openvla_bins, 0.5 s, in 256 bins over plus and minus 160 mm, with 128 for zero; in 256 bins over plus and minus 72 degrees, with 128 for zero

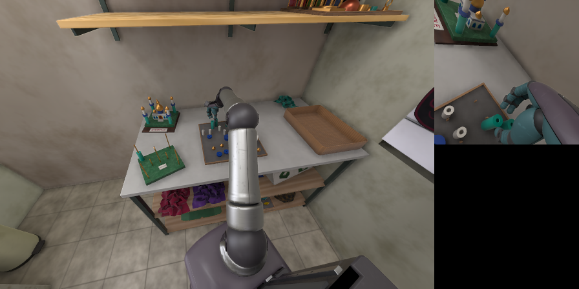R -30 -175 956, 0 71 71, -56 -59 59, 32, tips 15 23 125, 24 70 125, 6 70 126, -10 40 66, -22 39 60. Base. Camera 1466, 0 -71 -71

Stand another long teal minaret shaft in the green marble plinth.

127 132 131 128 128 128 85 128 128 128 128 128 128 128 128 128 128 128 128 128 128 128 128 128 128
